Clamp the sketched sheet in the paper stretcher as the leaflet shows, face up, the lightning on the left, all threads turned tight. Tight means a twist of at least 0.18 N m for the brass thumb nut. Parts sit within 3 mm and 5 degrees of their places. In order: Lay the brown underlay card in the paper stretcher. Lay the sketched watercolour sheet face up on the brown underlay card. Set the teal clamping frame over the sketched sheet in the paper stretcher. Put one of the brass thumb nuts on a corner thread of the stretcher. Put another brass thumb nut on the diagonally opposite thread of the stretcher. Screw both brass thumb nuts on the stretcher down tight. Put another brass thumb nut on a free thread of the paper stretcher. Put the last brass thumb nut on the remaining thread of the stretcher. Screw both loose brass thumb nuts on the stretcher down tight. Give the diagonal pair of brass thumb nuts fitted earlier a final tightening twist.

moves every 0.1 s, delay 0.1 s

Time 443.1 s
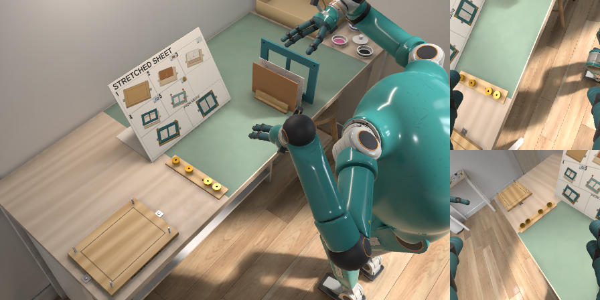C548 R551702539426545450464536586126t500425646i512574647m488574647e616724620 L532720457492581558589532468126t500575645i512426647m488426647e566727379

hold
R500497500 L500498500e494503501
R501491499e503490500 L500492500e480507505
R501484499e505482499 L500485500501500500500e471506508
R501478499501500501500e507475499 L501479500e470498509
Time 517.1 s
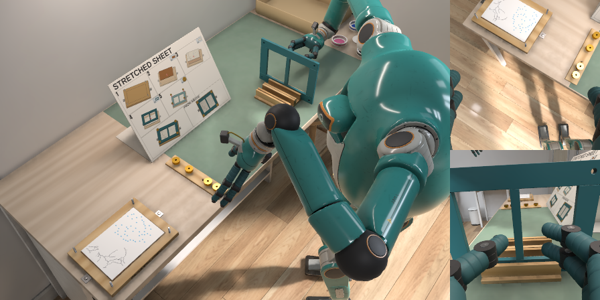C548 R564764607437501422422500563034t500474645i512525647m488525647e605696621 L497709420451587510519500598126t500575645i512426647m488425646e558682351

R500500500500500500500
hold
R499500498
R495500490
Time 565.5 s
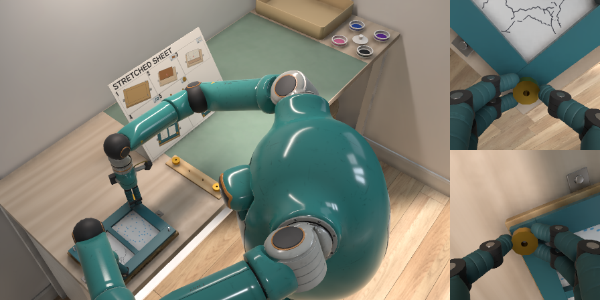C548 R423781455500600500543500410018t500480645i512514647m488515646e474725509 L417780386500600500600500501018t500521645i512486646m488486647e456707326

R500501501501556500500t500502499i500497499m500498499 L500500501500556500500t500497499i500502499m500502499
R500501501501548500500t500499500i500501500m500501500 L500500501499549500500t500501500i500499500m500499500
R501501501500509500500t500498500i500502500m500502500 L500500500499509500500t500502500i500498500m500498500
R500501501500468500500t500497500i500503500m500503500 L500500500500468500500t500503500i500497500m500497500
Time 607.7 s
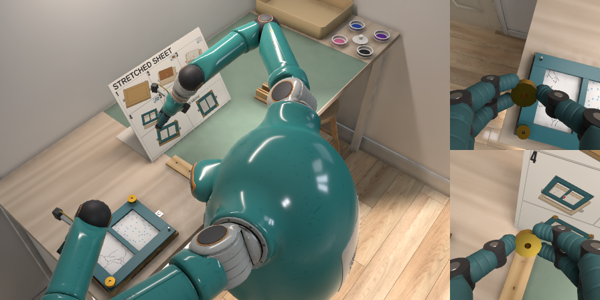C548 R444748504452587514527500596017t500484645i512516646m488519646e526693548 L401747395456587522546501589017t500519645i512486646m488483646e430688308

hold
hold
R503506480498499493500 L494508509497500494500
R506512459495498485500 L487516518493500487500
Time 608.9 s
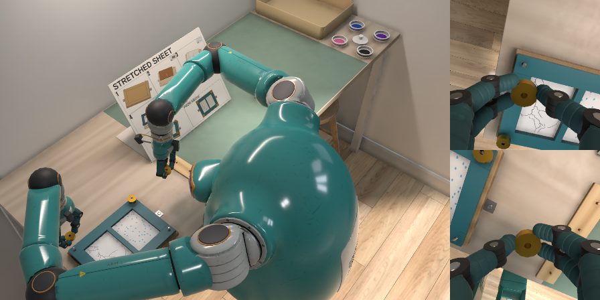C548 R451759464496600499517502599017t500484645i512516646m488519646e488705531 L388763412498600502546500589017t500519645i512486646m488483646e414699342

R506507459500483498500
R505507459501482500500
R504507461501482500500
R504506461500481500500
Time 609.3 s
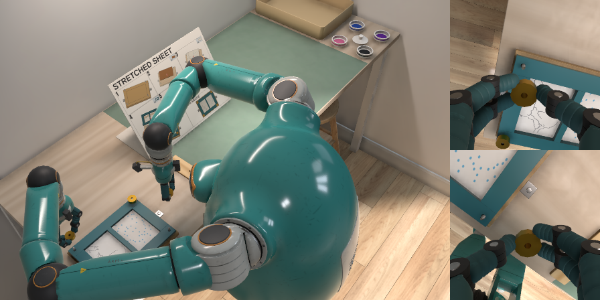C548 R454763444500600499489501599017t500484645i512516646m488519646e476709518 L388764413500600500546500589017t500519645i512486646m488483646e414700344

R505506461500481500500
R505505463501482501500
R503504476501489501500
R501501492
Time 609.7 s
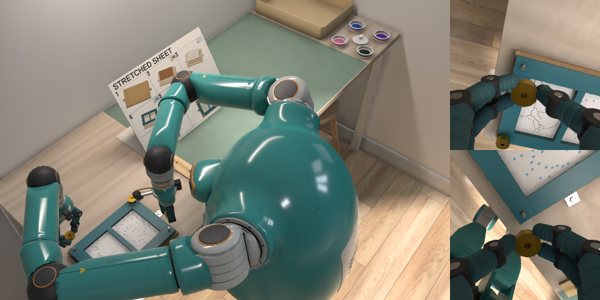C548 R456765428500600500463500593017t500484645i512516646m488519646e467710503 L388764413500600500546500589017t500519645i512486646m488483646e414700344

R500500500499500500500
hold
R499500501500499500500 L499500500500498500500
R496500502500492500500 L497500501500492500500
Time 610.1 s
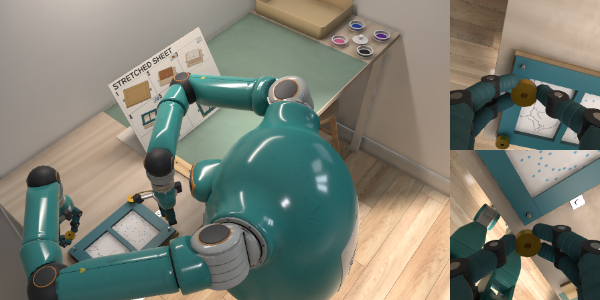C548 R456766428500600500462500592017t500484645i512516646m488519646e466710502 L388764413500600500546500589017t500519645i512486646m488483646e414700344

R493500504500482500500 L496500503500482500500
R495499503500467500500i500487495m500481492 L497499503501467500500
R498499502500455500500 L499499501501455501500
R500500500500449500500 L499500499501449501500t500485494m500514494
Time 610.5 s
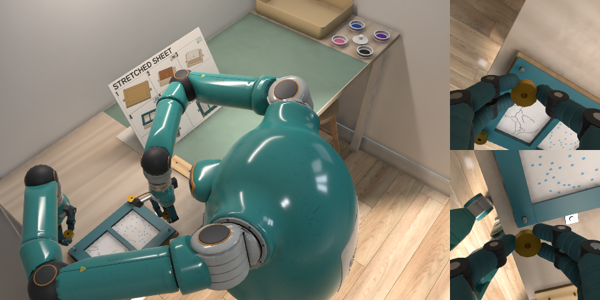C548 R454766429500600500431500573017t500484645i512516646m488519646e466709503 L386764414500600500511500599017t500519645i512486646m488483646e414700345

R500500499500448500500 L500500499500448501500t500483493i500511495m500516494
R500500500500448500500 L500500500500448500500t500481492i500513495m500517493
R500499500500447500500 L500500501501448500500i500514495m500518493
R500499500501448500500 L500500500501448501500
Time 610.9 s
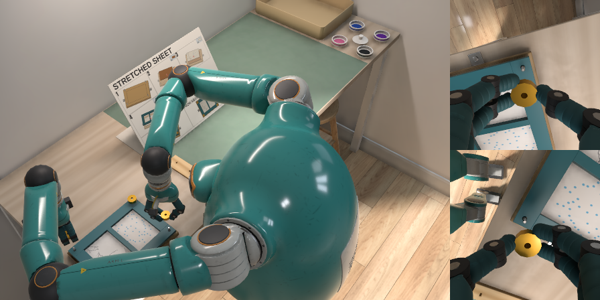C548 R454766429500600499401500513017t500483645i512516646m488519646e466705503 L386764414500600500446500584017t500518645i512486646m488483646e414701345

R500500500501448500500 L500500499500448501500i500513495
R500500500500448500500 L500500499500448500500e500499500
R500500500500448499500 L500500500501448500500
R500500500500448500500 L500499501501448501500
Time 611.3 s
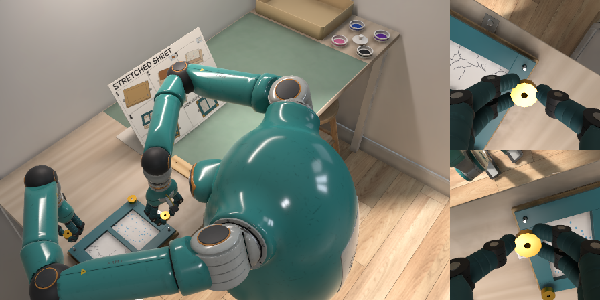C548 R454766429500600500427500432017t500483645i512516646m488519646e465701503 L386764414500600500401500513016t500519645i512486646m488483646e414702345

R500500500500452500500 L500500500500448501500
R500499500500469500500 L500500500500447500500
L500500500501448500500
R500500500 L500500500501448501500
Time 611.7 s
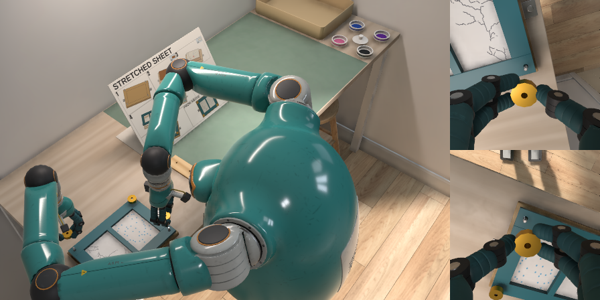C548 R454765429500600499474499403017t500483645i512516646m488519646e465699503 L386764414500600500421500439016t500518645i512486646m488483646e414703345

L500500500500447501500
L501500501500448500500
L500500500501451500500
L500500500501469501500
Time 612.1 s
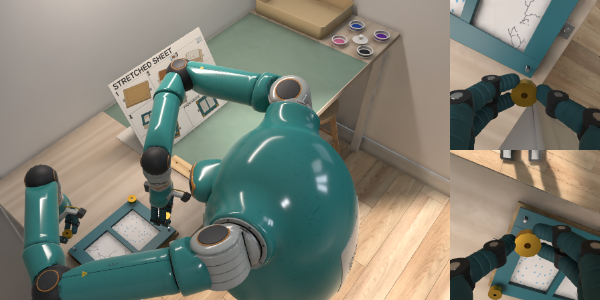C548 R454766429500600499474499404017t500483645i512516646m488519646e465699503 L386764414500600500477500403016t500518645i512486646m488483646e414704346

hold
Lt500483493i500511496m500516494
Lt500487495i500508497m500513495
R500502500 L500501500
R501510501 L500510499
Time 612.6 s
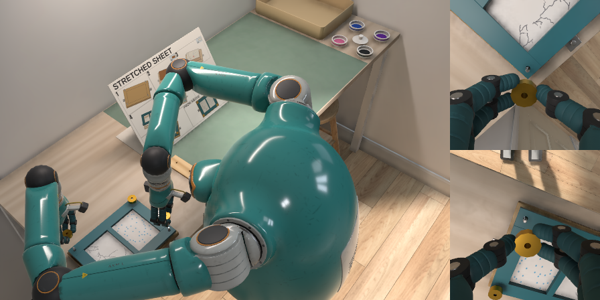C548 R454766429500600499474499404017t500483645i512516646m488519646e465699503 L386764414500600500504500400017t500519645i512486646m488483646e414705345

R502519502501499500500 L501519498
R501522502 L502521498
R500519501 L501519499
R500516500 L501516500
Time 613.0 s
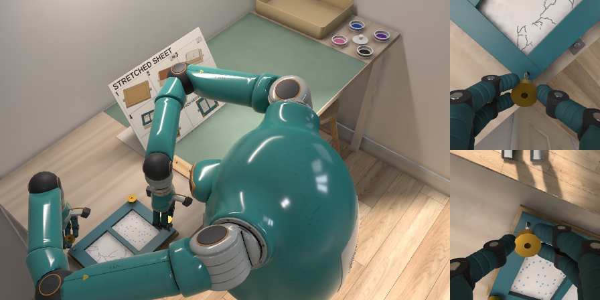C548 R454772429500600500475500403017t500483645i512516646m488519646e465703502 L387771413500600500503500400017t500519645i512486646m488483646e415708345

R501513500 L500512500
R501507500 L500507500
R500502500
hold
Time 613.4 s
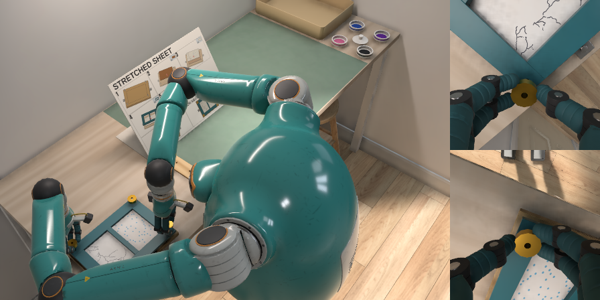C548 R455778429500600500475500403017t500483645i512516646m488519646e466706502 L387776413500600500504500400017t500519645i512486646m488483646e415711345

R500500500
hold
R500501500 L500501500
R500502500 L500503499
R500504500 L500504499
R500505500 L500505500
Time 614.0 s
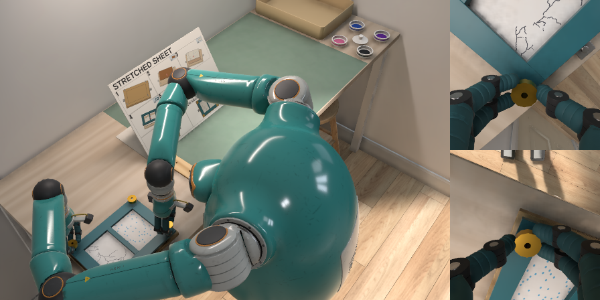C548 R455778429500600500474500403017t500483645i512516646m488519646e466706502 L387777413500600500503500400017t500519645i512486646m488483646e415711345

R500506501 L500505501
R500505501 L500505501
R500505501 L500505500
R500505501 L501506500
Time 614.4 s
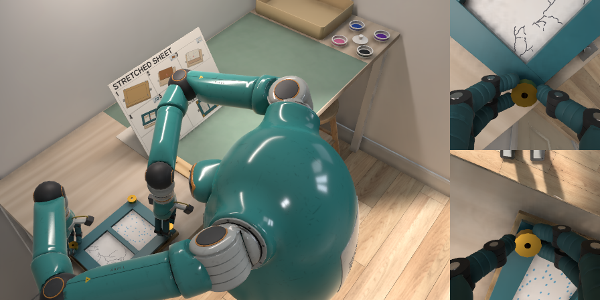C548 R455780429500600500475500403017t500484645i512516646m488519646e466708502 L387779413500600500504500400017t500519645i512486646m488483646e416712345

R500499501 L500498501
R500499501
hold
hold
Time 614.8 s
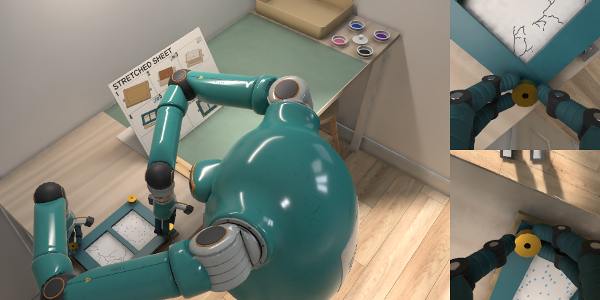C548 R455780429500600500475500403017t500483645i512516646m488519646e466708502 L387779413500600500503500400017t500520645i512487646m488483646e416712345

hold
hold
L501498502t500482493i500510497m500514495
Lt500484494i500508497m500513496
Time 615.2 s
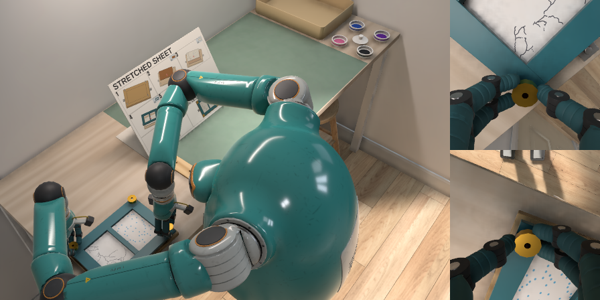C548 R455780429500600500475500403017t500483645i512516646m488519646e466707502 L387779413500600500504500400017t500520645i512487646m488483646e416712345

R500501500 L501501502
R500503500 L501503502t500482493i500509496m500514495
R500500500 L500500500t500479491i500512495m500517493
L500499501
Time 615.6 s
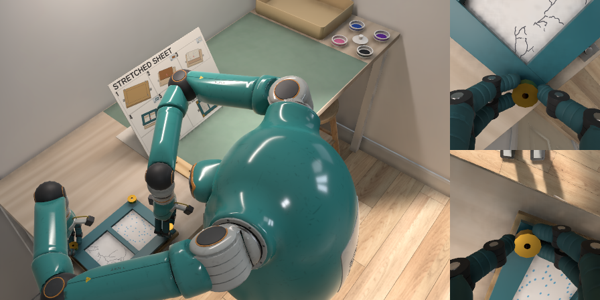C548 R455780429500600500474500403017t500483645i512516646m488519646e466708502 L387779413499600500504500400017t500520645i512487646m488484646e416712345

hold
hold
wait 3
L501500501
R500500499 L501500500
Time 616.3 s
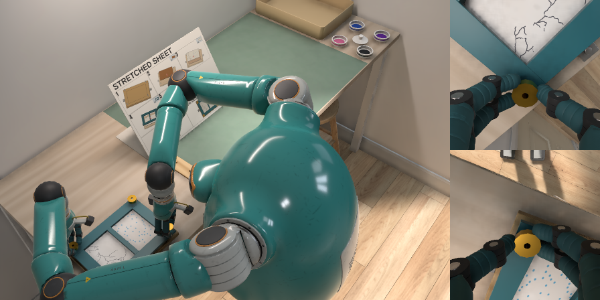C548 R455780429500600500474500403017t500483645i512516646m488519646e466707502 L387779413500600500504500400016t500519645i512487646m488484646e416712345

R500501499 L500501500
R500503499 L500503500
R500505500 L501504500
R500500500 L500499500
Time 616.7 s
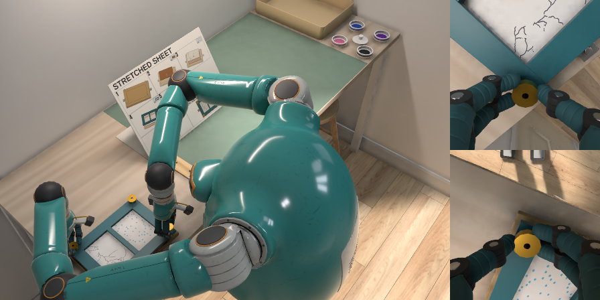C548 R455780429500600500474500403017t500483645i512515645m488518645e466708501 L387779413499600500504500400016t500519645i512488646m488484646e416712345

R500499500t500520491i500489496m500483493
hold
hold
hold
hold
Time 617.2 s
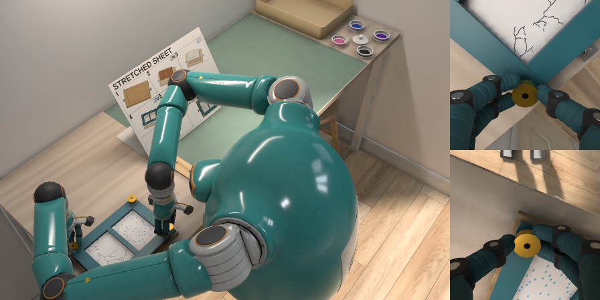C548 R455780429500600500474500403017t500483645i512515645m488518645e466707502 L387779413500600500503500400016t500519645i512488646m488484646e416712345

Lt500483493i500507497m500513495
Lt500485494i500506498m500512496
R500500499 L500501499
L500503499
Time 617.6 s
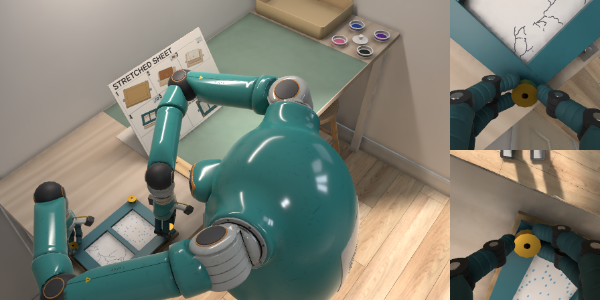C548 R455780429500600500474500403017t500483645i512515645m488518645e466707502 L387779413500600500503500400017t500519645i512487646m488483647e416712345

L500505500
L500506500m500513495
R500500500 L500499500t500482493i500509497m500515494
hold
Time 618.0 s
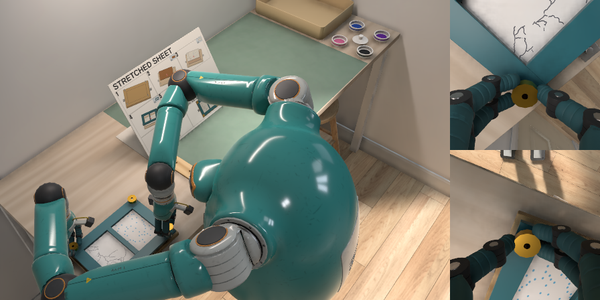C548 R455780429500600500474500403017t500483645i512515645m488518645e466707501 L387780413499600500503500400017t500519645i512487646m488483646e416713345

L500500500
hold
hold
hold
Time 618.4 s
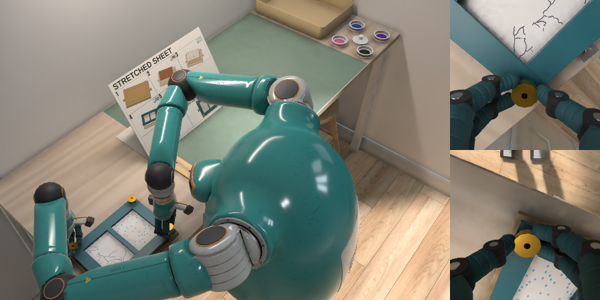C548 R455780429500600500474500403017t500483645i512515645m488518645e466707502 L387779413500600500504500400017t500519645i512487646m488483646e416713345

R501500499500523500500t500519492i500490497m500484494 L500500499500522499500t500487495i500506498m500512496
R501500499500546500500t500516493i500492498m500486495 L500500499499546499500t500489495i500505498m500510496
R501500498500555500500t500515494i500493498m500487496 L499500499499555500500t500489496i500504498
R501500498500556501500t500513495i500494498m500488496 L499500499499555500500i500505498m500511496
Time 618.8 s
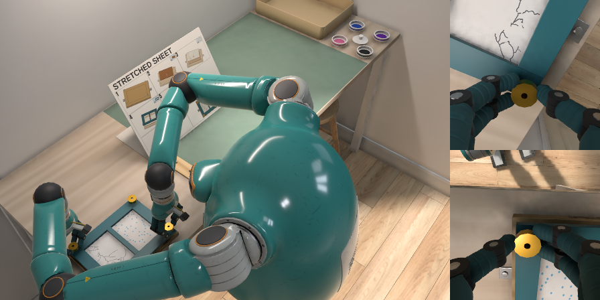C548 R455780429500600500444500417017t500483645i512516646m488519646e466709502 L387779412500600500471500404017t500519645i512486646m488483647e415712345

R501501498500556501500t500512495e505518500 L499500499499555499500t500488496
R501501498500556500500m500488496 L499500500499555499500i500506498
R501501498500556500500t500511496i500495499 L498500500500556499500t500489496
R501501498500556500500m500489496 L498500500500556499500i500505499
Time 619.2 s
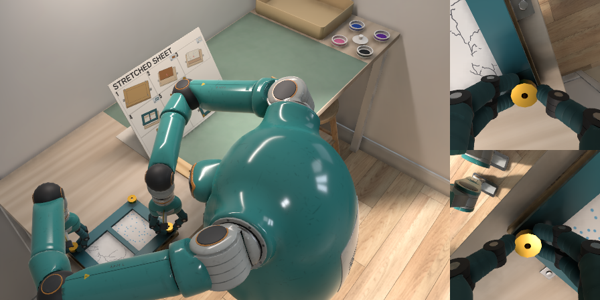C548 R455780428500600500401500485017t500483645i512516646m488519646e468716501 L386780412500600500410500456017t500519645i512486646m488483646e415710345

R500501498500556501500t500510496 L498500500500555500500
R500501498500557501500i500494498e507520497 L499500501499556500500m500510497
R500501498499556500500 L499500501499556500500
R500501498499555500500t500509497 L499500501500555500500t500490496
